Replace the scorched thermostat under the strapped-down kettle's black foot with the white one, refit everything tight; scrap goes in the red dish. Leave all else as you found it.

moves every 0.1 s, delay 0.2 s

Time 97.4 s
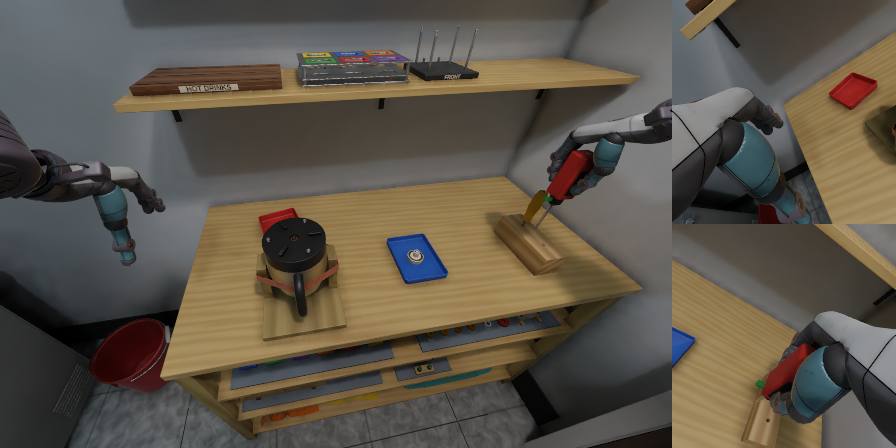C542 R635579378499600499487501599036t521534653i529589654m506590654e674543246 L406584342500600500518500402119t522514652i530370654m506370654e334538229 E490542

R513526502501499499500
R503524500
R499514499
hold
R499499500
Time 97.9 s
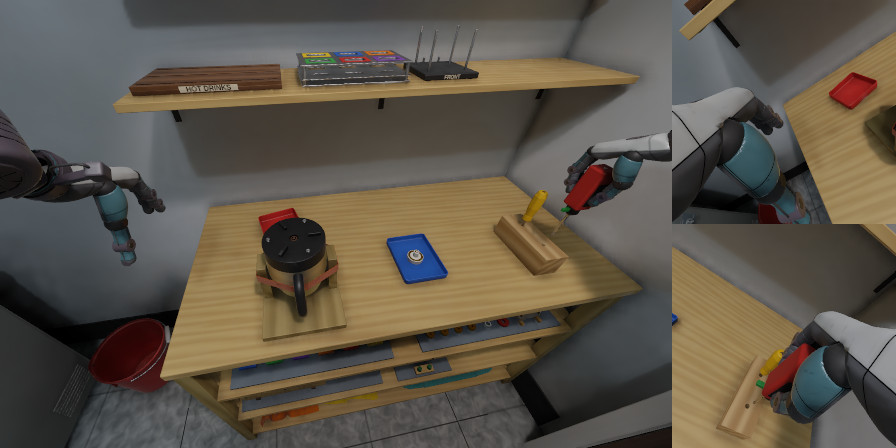C542 R650590380499600499483501599036t521534653i529589654m506590654e674545244 L406584342500600500518500402119t522514652i530370654m506370654e334538229 E490542

hold
hold
Rt505536487m500486495
hold
R500498499
hold
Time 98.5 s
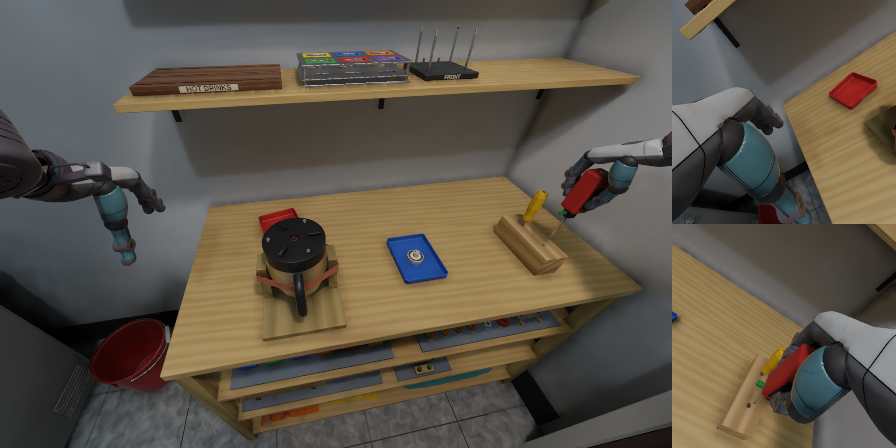C542 R650591380500600499483501599036t521534653i529589654m506590654e674545244 L406584342500600500518500402119t522514652i530370654m506370654e334538229 E490542

hold
hold
R498507500499499501500
R497515500
R498518500499499500500
R500514500
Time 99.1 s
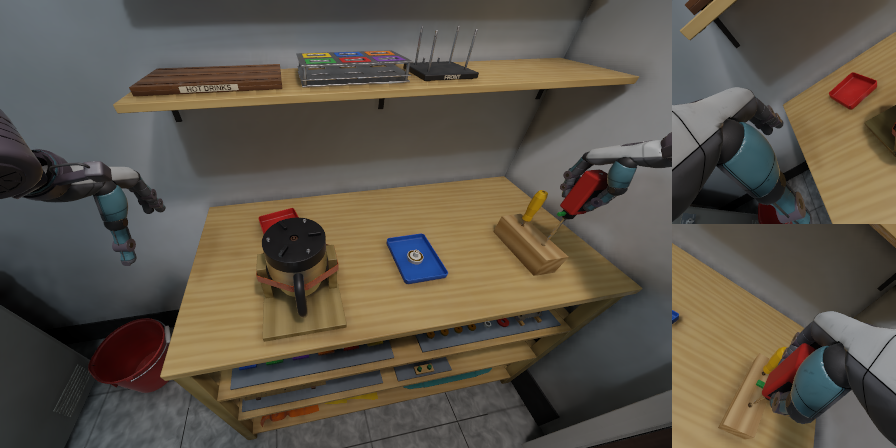C542 R649593380499600498482501598036t522534653i529589654m505590654e674545244 L406584342500600500518500402119t522514652i530370654m506370654e334538229 E490542

R500508499
hold
hold
hold
R500509500
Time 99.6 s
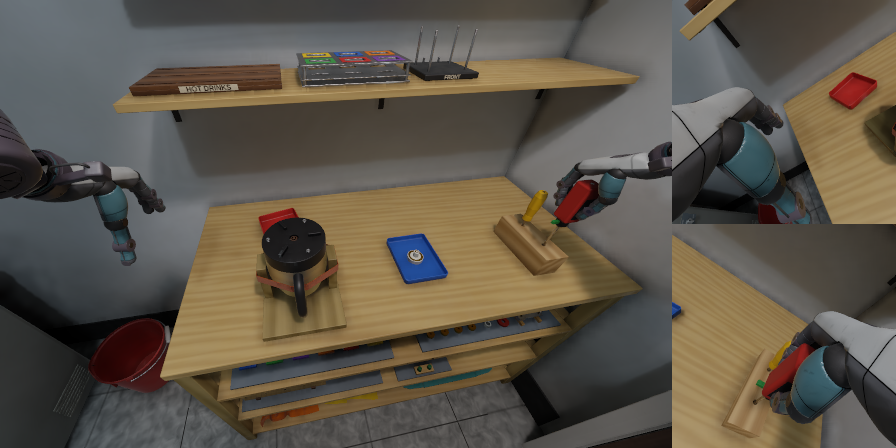C542 R649599380499600498482502598036t522534653i529589654m505590653e674545244 L406584342500600500518500402119t522514652i530370654m506370654e334538229 E490542

R500519500
R500526499t503536487
R500525499
R500520499
R500514499
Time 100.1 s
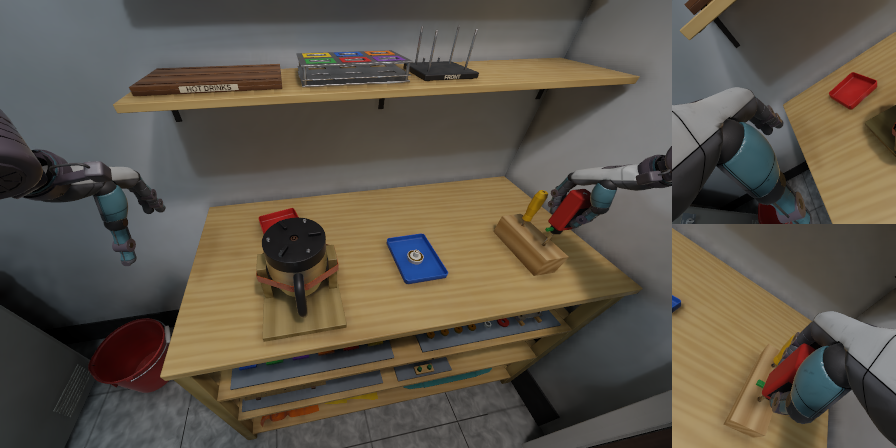C542 R649607380499600498482502598036t522534653i529589654m505590653e674545244 L406584342500600500518500402119t522514652i530370654m506370654e334538229 E490542

R500507499
hold
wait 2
Rt501519495i500486497m500493498
Rt499500500i500499500m500499500
Rt500499500i500501500m500501500
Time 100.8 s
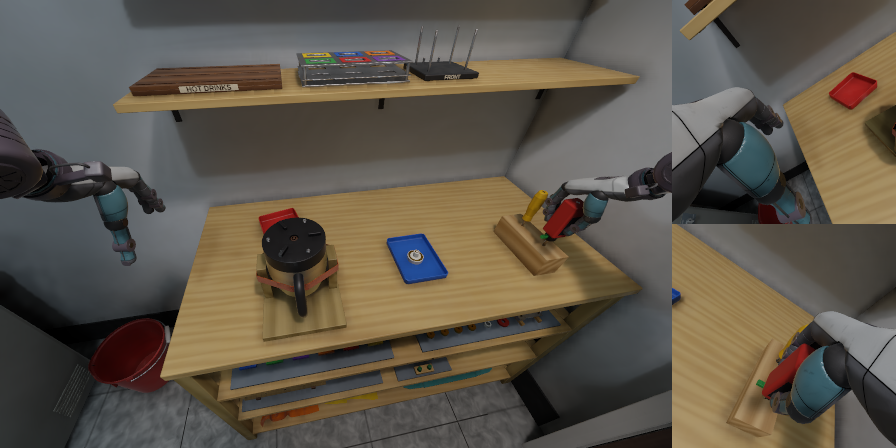C542 R649612380499600498482501598036t522533653i529589654m505590653e674545244 L406584342500600500518500402119t522514652i530370654m506370654e334538229 E490542

R500500500
Rt500500499i500501500m500501500
Rm500501500
Rt500496500i500504500m500505500
Rt500488500i500508500m500508500
hold
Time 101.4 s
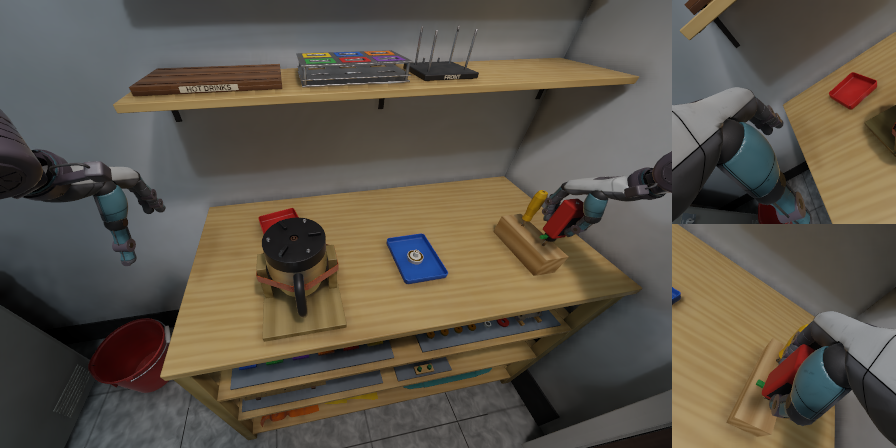C542 R649612380499600498482502598041t522531653i529592655m505592654e674545244 L406584342500600500518500402119t522514652i530370654m506370654e334538229 E490542

Rt500493500i500503500m501503500
Rt500499500i500499500m501499500
Ri501497500m500497500
Ri501497500
Ri500497500m500497500
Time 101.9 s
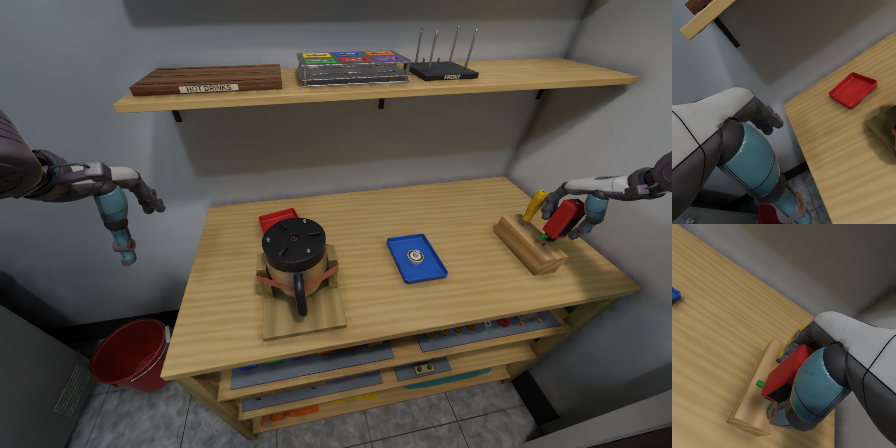C542 R649612380499600498482502598058t521520653i529598655m506599654e674545244 L406584342500600500518500402119t522514652i530370654m506370654e334538229 E490542

hold
R500494500
R500484500e499505498
R500474500e500505499
R500467500e500502500
R499465500
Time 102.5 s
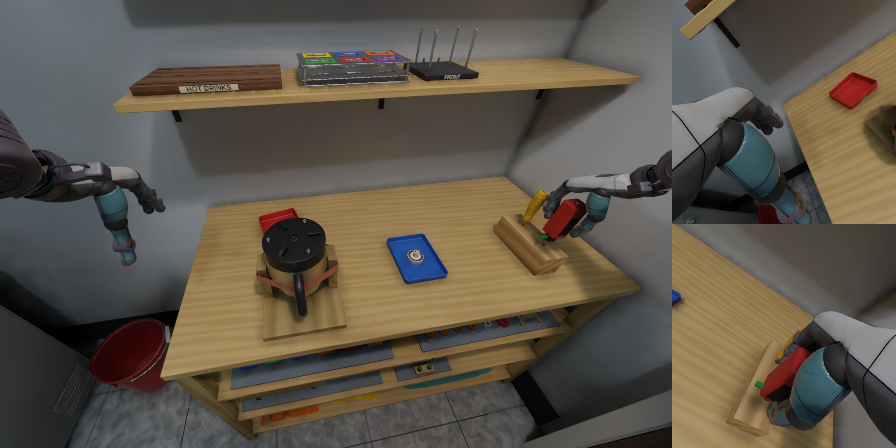C542 R649610380499600498482502598054t521521653i530595655m506595654e674545244 L406584342500600500518500402119t522514652i530370654m506370654e334538229 E490542

R499464500
R499468500
R500474500
R500483501
R501492501
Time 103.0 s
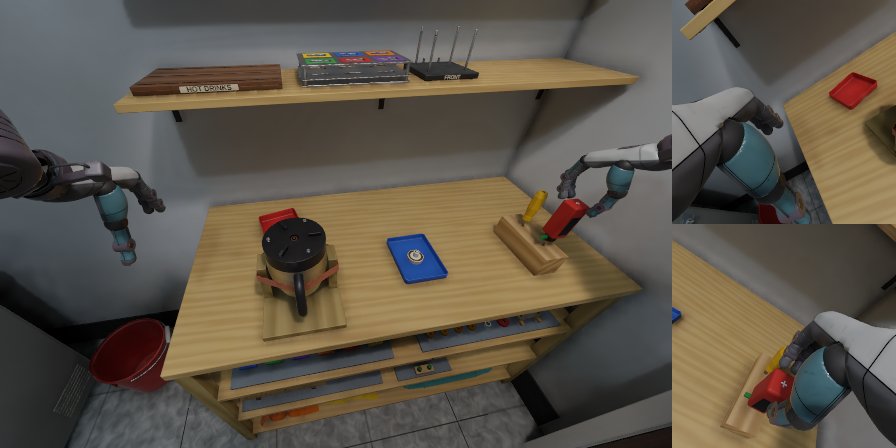C542 R649592380499600498482502598054t521521653i530595655m506595654e674545244 L406584342500600500518500402119t522514652i530370654m506370654e334538229 E490542

hold
hold
L500500500
Rt500498501i500504500m500501501
Rt500483502i500521498m500512500
Rt500459496i500541491m500533495
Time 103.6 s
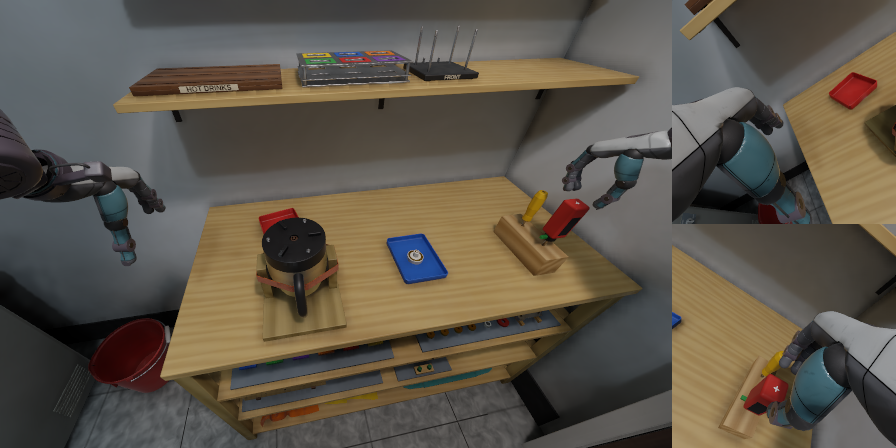C542 R649588380499600498482502598054t521521653i530595655m506595654e674545245 L406584342500600500518500402119t522514652i530370654m506370654e334538229 E490542

Rt500445482i500550483m500552484
Rt499454479i500541481m500548481
Rt498473481i500525485m500529485
Rt500490490i500513490m500516489
Rt501496495
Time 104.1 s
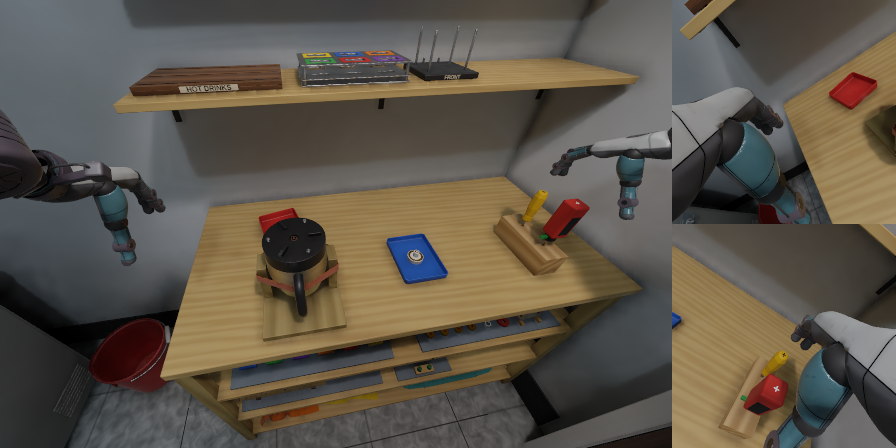C542 R649588380499600498482502598119t521462638i530651637m506650639e674545245 L406584342500600500518500402119t522514652i530370654m506370654e334538229 E490542

Rt501498497m500504497
hold
R491500498t500505504i500496504m500496504
R475501496i500495505m500495505
R459501494i500495505m500495505
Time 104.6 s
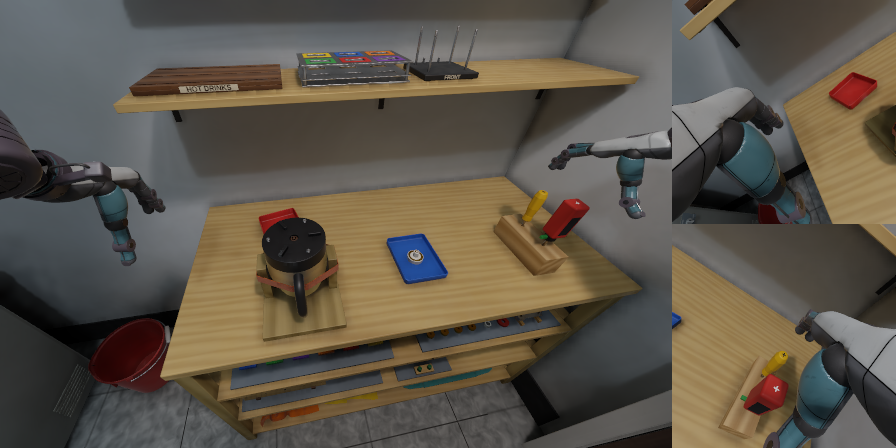C542 R649588380499600498482502598119t521456630i530660630m506660631e674545245 L406584342500600500518500402119t522514652i530370654m506370654e334538229 E490542

R448502493t501503504i500495505m500495505
R442502492t501504504i500499501m500499500
R438502492t500511506i500492503m500496501
R436502491t500501502i500498502m500499502
R435503491t500505502i500495503m500498502
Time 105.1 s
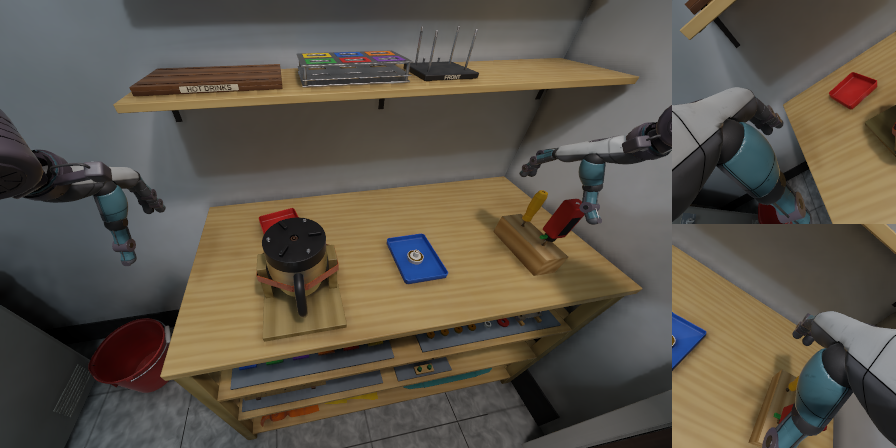C542 R625589376499600498482502598119t522463637i529653637m506653637e674543246 L406584342500600500518500402119t522514652i530370654m506370654e334538229 E490542

R435502491t500512506i500491505m500495502
R435502491t500498499i500501499m500499500
R435502491t500502501i500499501m500498501
R436502491501499501500t500490495i501507497m500503500e489483534 Le499500500
R436502491t500494497
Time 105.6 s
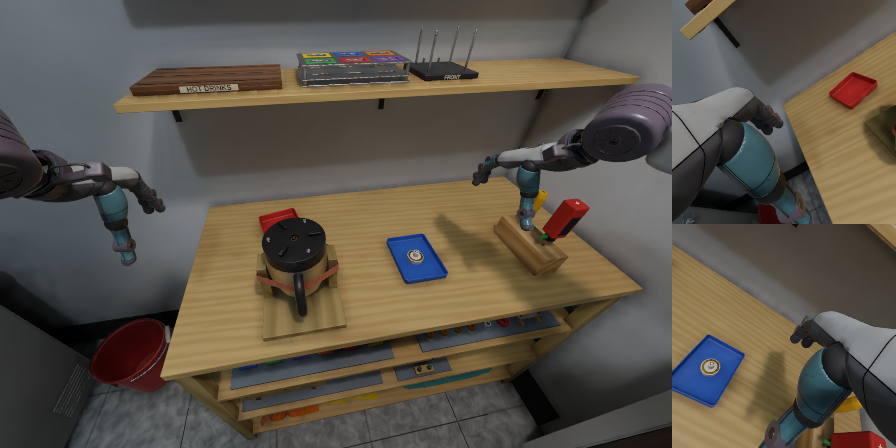C542 R591590371500600498482502598119t522471642i529646640m506649640e671539257 L406584342500600500519500402119t522514652i530370654m506370654e334538229 E490542

R432501490
R431502490500500500500
R435503491e473478550
R435502492e468476552
R435502491e464475552
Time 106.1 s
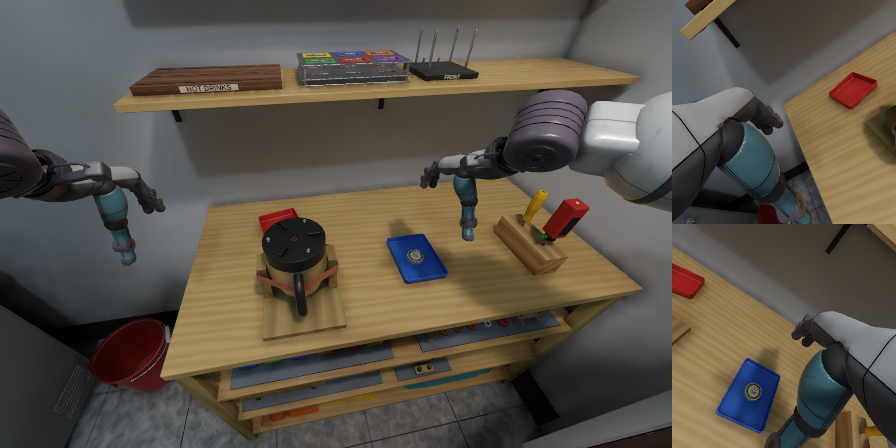C542 R558591366499600499482501598119t522464639i530651639m506652640e663529277 L406584342500600500519500402119t522514652i530370654m506370654e334538229 E490542

R436503490e459479552
R436501491e455481551
R435502491e449485551
R435502491e444487549
R435503490501499500500e441488546
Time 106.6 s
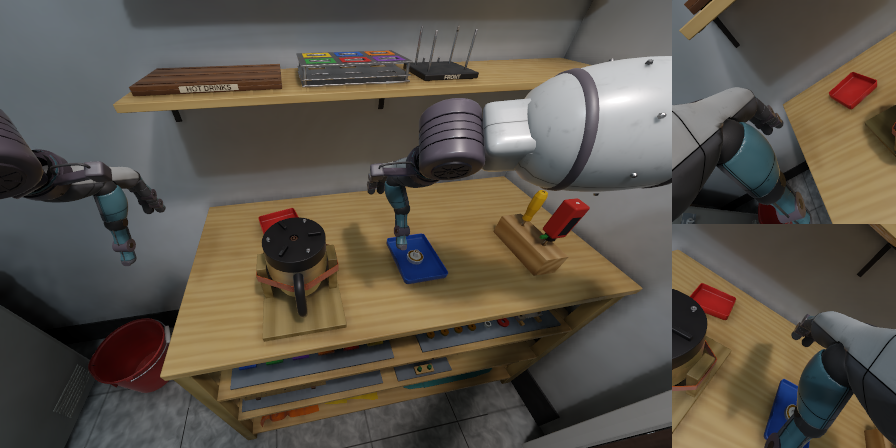C542 R524592361499600499482501598119t522464639i530651638m506652640e643517305 L406584342500600500519500402119t522514652i530370654m506370654e334538229 E490542

R436502490e439489542 Le500502500
R438501491e439489536
R444503491e443494530
R450500494e449496524
R457501494e455498519
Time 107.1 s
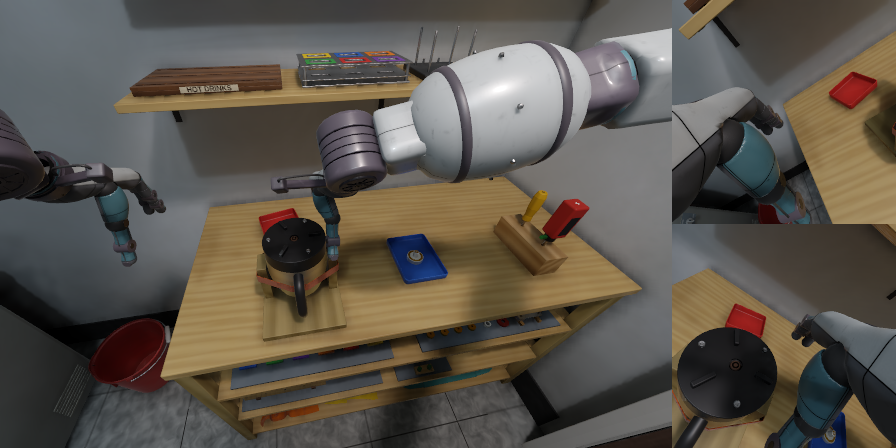C542 R491593356500600500481500598119t522464639i530651638m506652640e612511327 L406584342500600500518500402119t522514652i530370654m506370654e334538229 E490542

R470500496
R486501497
hold
hold
hold
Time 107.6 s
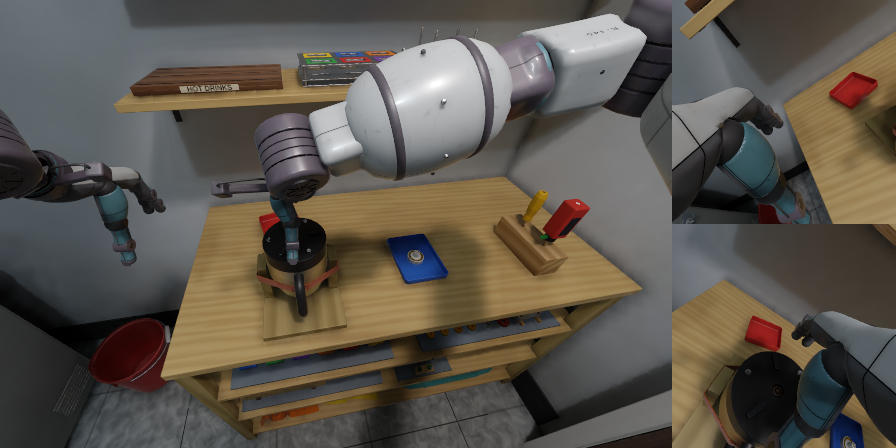C542 R475593354500600500481500598119t522464639i530651638m506652640e593509336 L406584342500600500518500402119t522514652i530370654m506370654e334538229 E490542

hold
R499511501500501499500
R500522501
R500527501500501499500e494515506
R500523501e494509504
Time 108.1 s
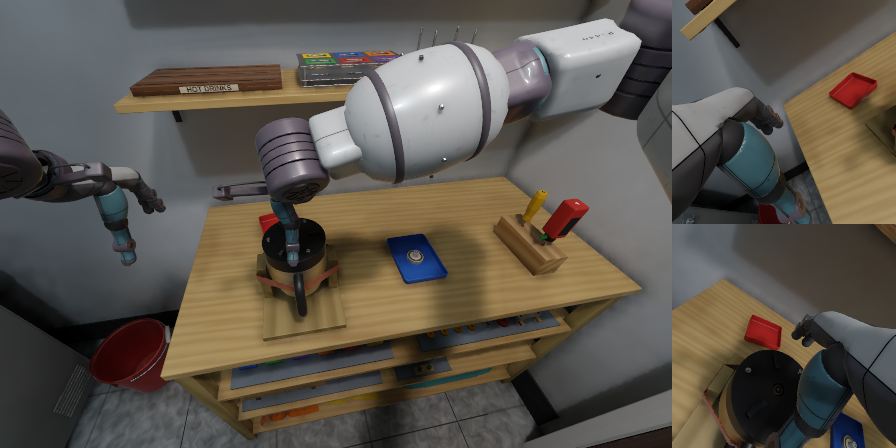C542 R475596354500600500482500598119t522464639i530651638m506652640e592510336 L406584342500600500518500402119t522514652i530370654m506370654e334538229 E490542

R500514500e496505502
R500503500e499501500
hold
hold
Rt500502501i500499501m500498501
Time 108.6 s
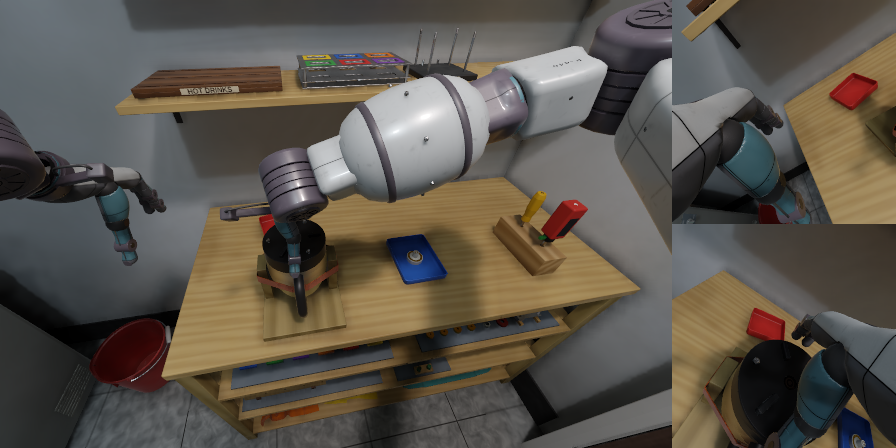C542 R475605355501600500483500598119t522464639i530651638m506652640e590515338 L406585342500600500519500402119t522514652i530370654m506370654e334538230 E490542

Rt500506503i500495504m500495504
Rt500509506i500492507m500491507
Rt500511506i500490508m500489508
Ri500489508m500489508
Rt500495498i500488507m500489507
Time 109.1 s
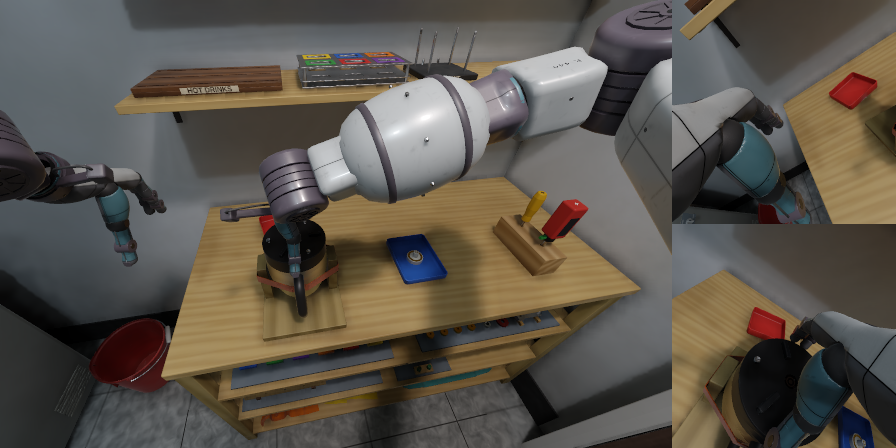C542 R476605354500600500483500598119t522470643i530646644m506645645e590516338 L406585342500600500518500402119t522514652i530370654m506370654e334538229 E490542

Rt499490494i500488507m500489506
Rt500498499i499496501m500500499
Rt500503500i499497500
hold
Rt500504501i500496501m500499500
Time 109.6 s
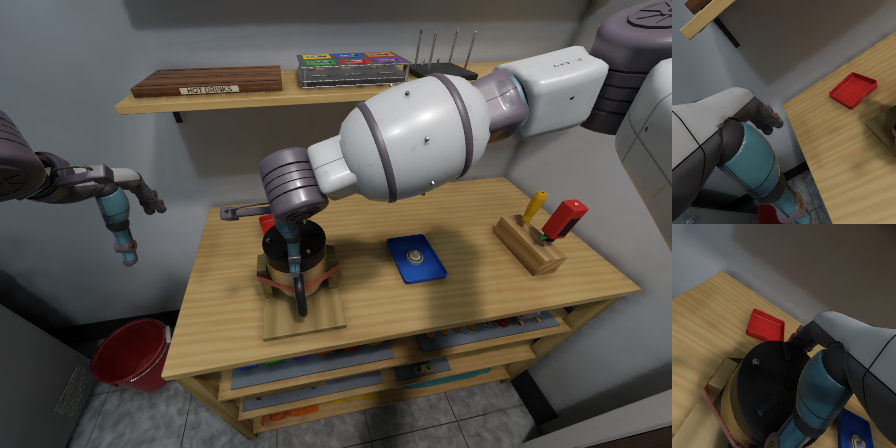C542 R475604355500600501483499599119t521468642i530636650m506634652e590515338 L406585342500600500518500402119t522514652i530370654m506370654e334538229 E490542

Ri500496502m500498501
Rt500503501i500495502
R500500499t500503502i500494503m500498501
R500499499t500504502i500493503m500498501
R500498499m500498501
R500497499t500503501i499492503m500498501
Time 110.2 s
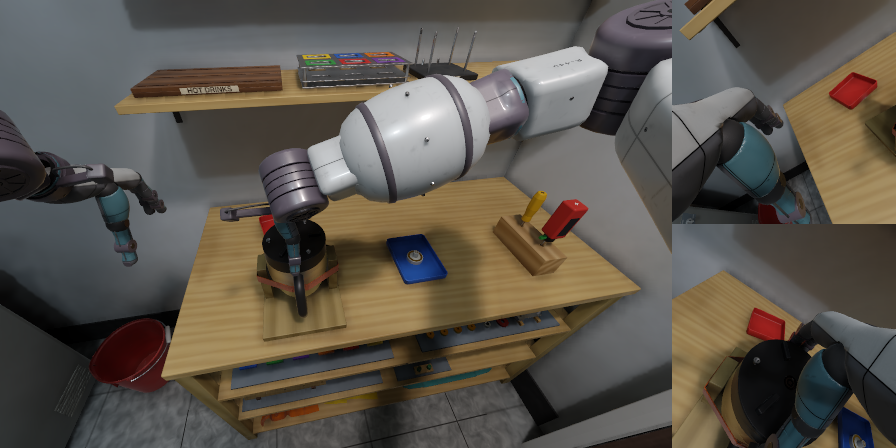C542 R475605355500600500483500598119t522474644i530636650m506635651e590516338 L406585342500600500518500402119t522514652i530370654m506370654e334538229 E490542

R500495499t500503501i499491503m500497501
R500493499t500504501i499490503
R500492499
Rt500506502i500490503m500497500
hold
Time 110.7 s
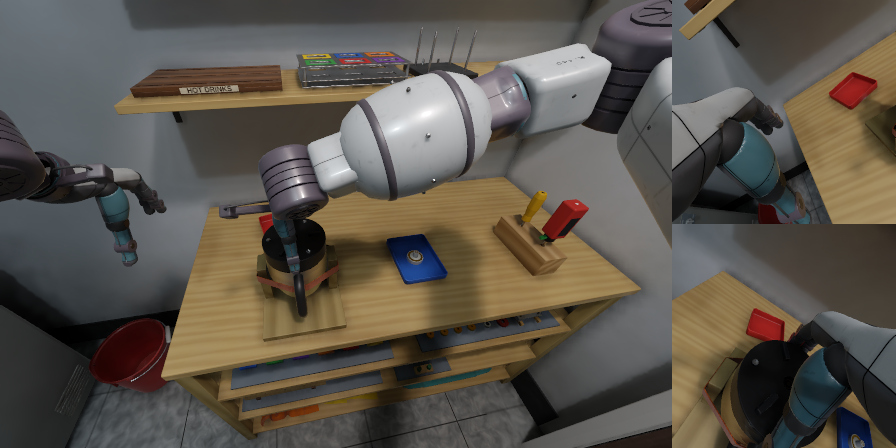C542 R476603354500600500483500598119t522476645i530635650m506633652e591515337 L406585342500600500518500402119t522514652i530370654m506370654e334538229 E490542

Rt500508503i499490504
Rt499508503i499489504m500496501
Rt499508503i499487504
hold
R500498499t499509502i499484504m501494500
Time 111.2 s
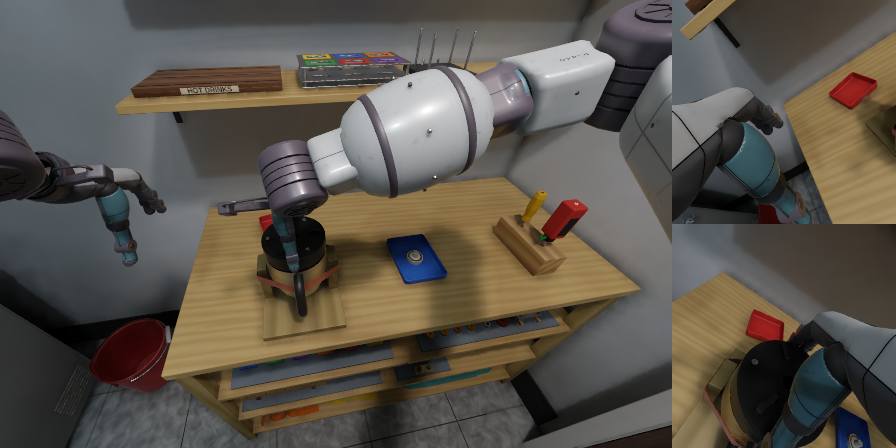C542 R475602354500600500483500598119t522477646i530636650m506634652e591514338 L406585342500600500518500402119t522514652i530370654m506370654e334538229 E490542

R500495499
R500492500t499511503i499484505m501494501
R500490500
R502487500t498512503i499482505m500492502
R508483501e510489494
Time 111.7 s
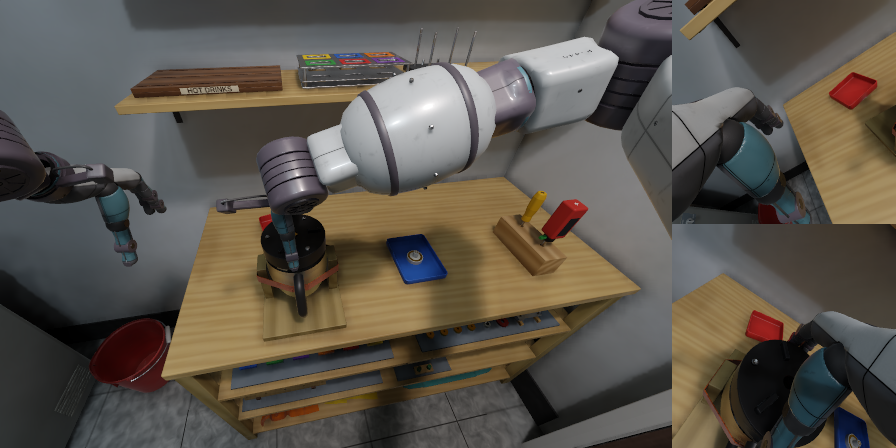C542 R475600354500600500483500598119t522478647i530635650m506634652e591514337 L406585342500600500518500402119t522514652i530370654m506370654e334538229 E490542

R518482501t498513503i499480506e521490491
R538489502e540497483
R556496504t498515503i499479506m501490501e557502474
R566502505i499477506e567506467
R568504505e568511462
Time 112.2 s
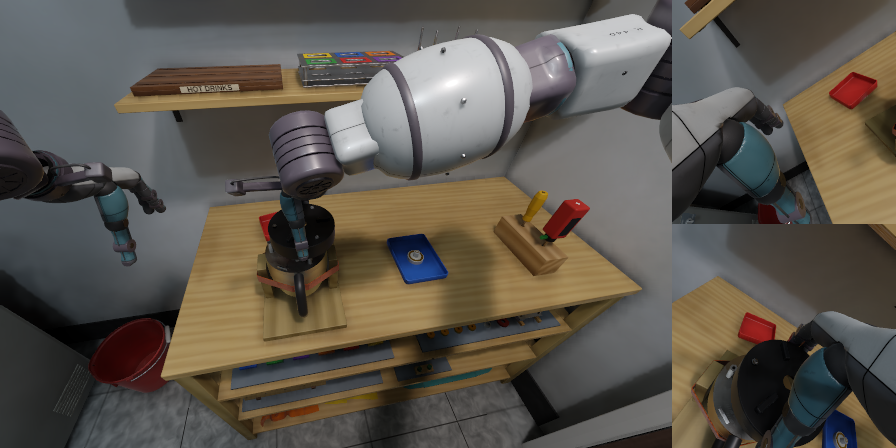C542 R484593355501600500483500598119t522479647i531637650m506634652e601510333 L406585342500600500518500402119t522514652i530370654m506370654e334538229 E490542

R566506505e564516459
R564513504e559519457
R563523503t498515503i498476506m500489501e554525456
R562525505e549524455
R561528505e544524453
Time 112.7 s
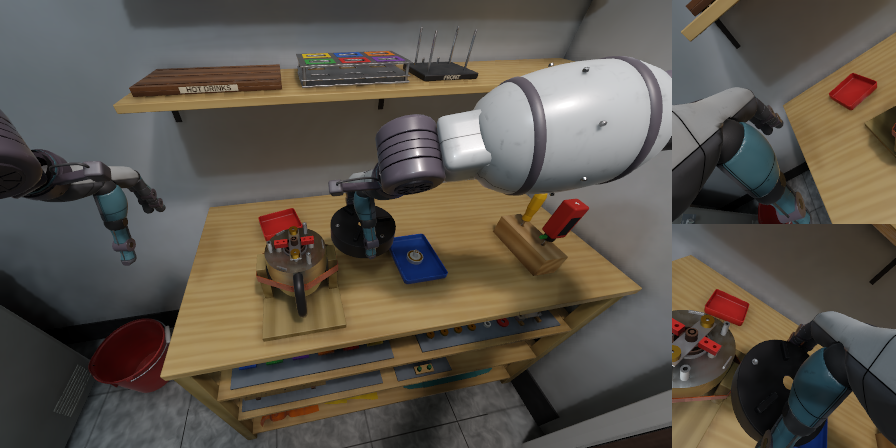C542 R517596357500600500482500598119t522479647i531636650m506634652e634516313 L406584342500600500518500402119t522514652i530370654m506370654e334538229 E490542

R560528505e541525451
R560529504e538525449
R561528504e532523449
R561528503
R561529504
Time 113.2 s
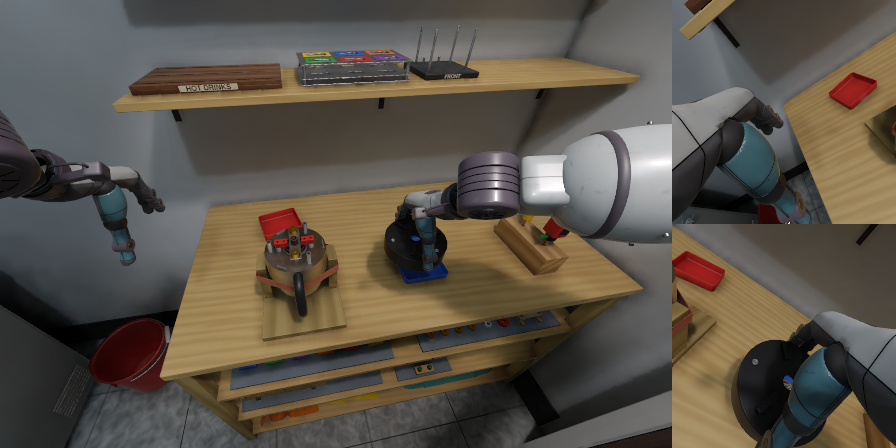C542 R549609360500600500482500598119t522479647i530636650m506634652e657529288 L406584342500600500518500402119t522514652i530370654m506370654e334538229 E490542

R560528504
R560528504501501499500
R560528504t497514503m501489502
R560528504
R558527504
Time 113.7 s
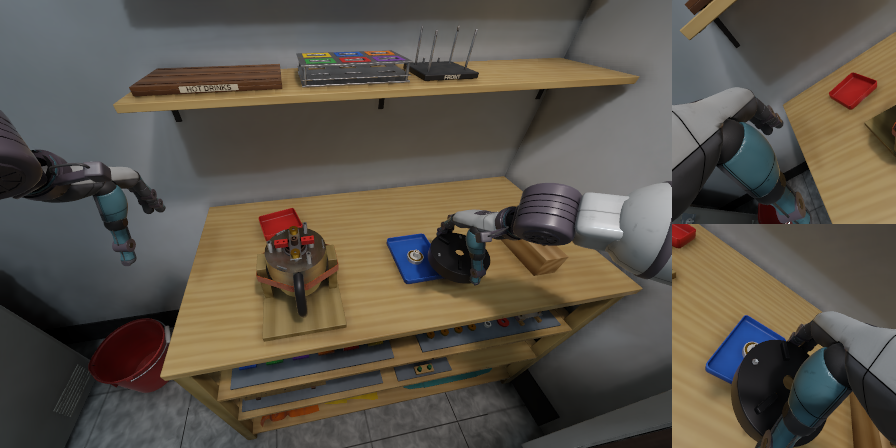C542 R580625362501600500483500598119t522479647i530636650m506634652e669540263 L406584342500600500518500402119t522514652i530370654m506370654e334538229 E490542

R552526504
R534526502
R515524501
R503514501
R500504500500500500500t498513502i498475506
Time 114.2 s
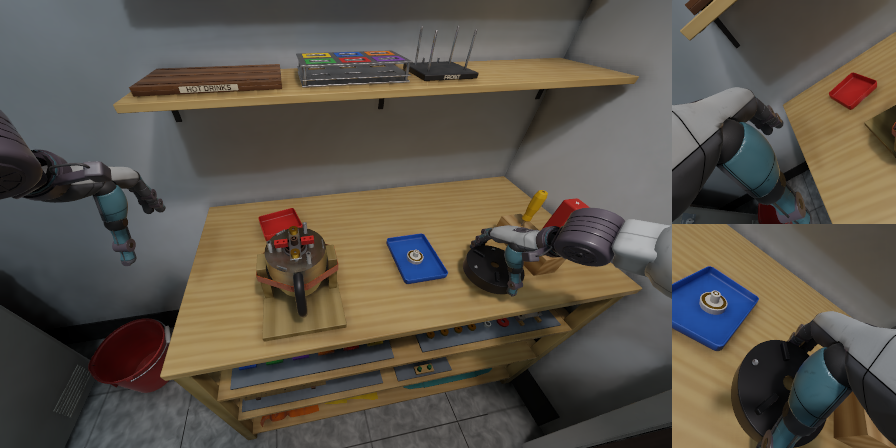C542 R607639364501600500483500599119t521478647i530636650m506634652e673544250 L406584342500600500518500402119t522514652i530370654m506370654e334538229 E490542

hold
hold
R500503501
R500507502
R500508501
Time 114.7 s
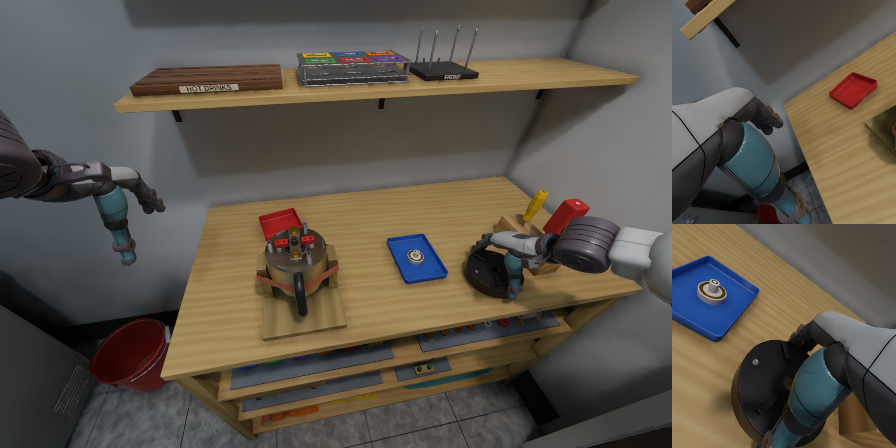C542 R608643364501600501483500599119t521478647i530635650m506634652e673544251 L406584342500600500518500402119t522514652i530370654m506370654e334538229 E490542

R499507500
R499505500
R500504500
R500504500
hold
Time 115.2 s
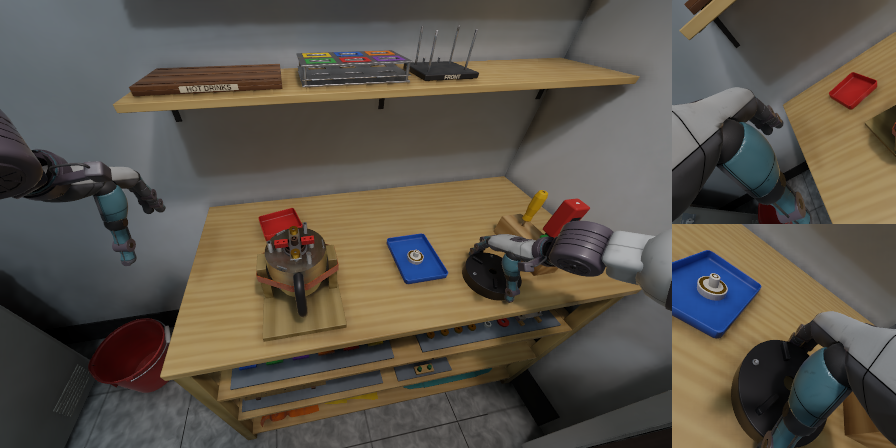C542 R608646365501600500483500599119t521478647i530635650m506633652e672544253 L406584342500600500518500402119t522514652i530370654m506370654e334538229 E490542

hold
Rt502507502i499488504m501494501
Rt501500500i500500501m500500501
Rt500499500i500501500m500501500
Rt499499499m500501499
R501504499i500499499
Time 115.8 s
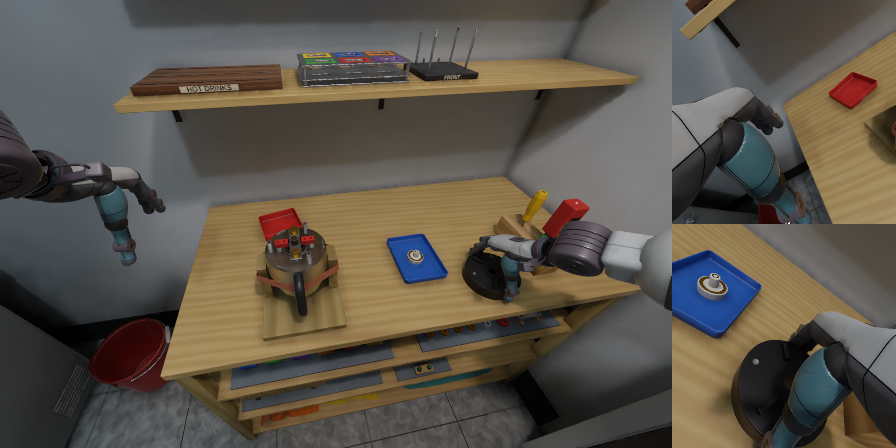C542 R608646365501600501483499599119t522478647i530638650m506634653e672544253 L406584342500600500518500402119t522514652i530370654m506370654e334538229 E490542

Rt498500499i500499499m500501498
Rt503496497i500503497m500505496
Rt501491494i500508493m500511492
Rt501487492i500513489m500515490
Rt498490494i500510492
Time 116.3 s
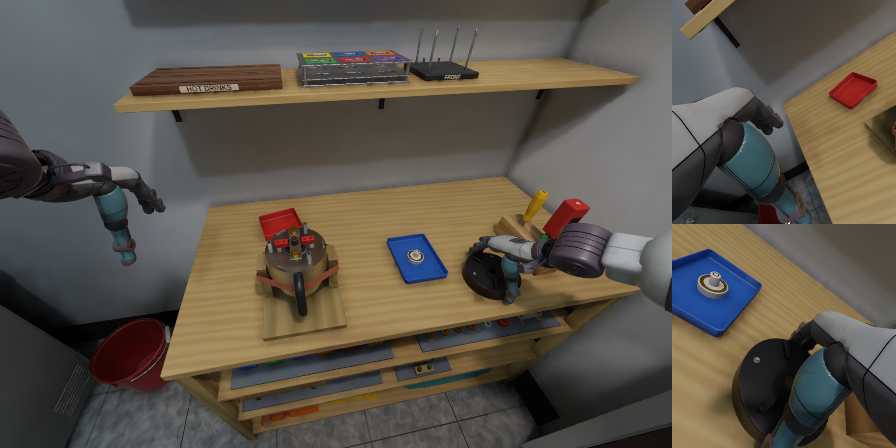C542 R608647365501600501483499599119t521475645i530639648m506637650e672544253 L406584342500600500518500402119t522514652i530370654m506370654e334538229 E490542

Rt499494497m500506496
Rt499501500i500501500
hold
hold
R500486500
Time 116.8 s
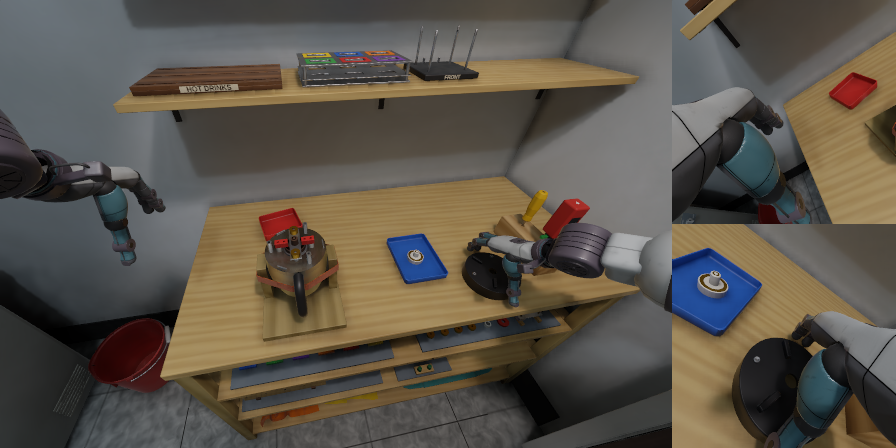C542 R608647365501600501483500599119t521464639i530651638m505652640e672544253 L406584342500600500518500402119t522514652i530370654m506370654e334538229 E490542

R500473500
R500467500
R500472500
R500484500
hold
